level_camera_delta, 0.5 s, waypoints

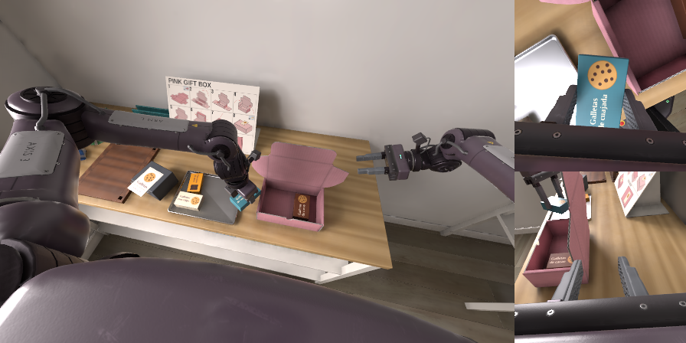R 353 508 382, -89 40 19, 21 0 98, 45. L -42 578 306, 12 98 12, 70 0 -71, 56. Base. Head 12 55. Camera 1555, 0 82 57, 100 0 0

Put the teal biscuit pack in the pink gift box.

R501500500500500500501 L617501513500441500494
